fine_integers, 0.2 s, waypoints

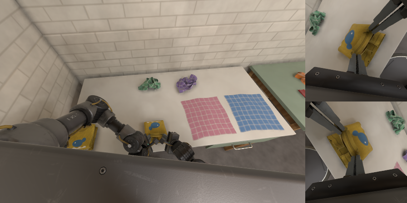R 331 -48 870, 54 39 -75, 83 -13 54, 3. L 313 49 871, 65 -14 -74, -71 -45 -54, 4. Base. Head 6 57. Camera 119 7 1598, 54 5 -84, 10 -99 0
33087,-4798,86973,20147,19891,10671,315,31253,4948,87125,-22732,14860,-9727,351,0,0,0,1002,9988

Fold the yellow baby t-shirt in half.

32006,-5010,84861,20084,19870,10671,596,30176,4725,84917,-22680,14877,-9634,593,-1,0,0,1014,9993
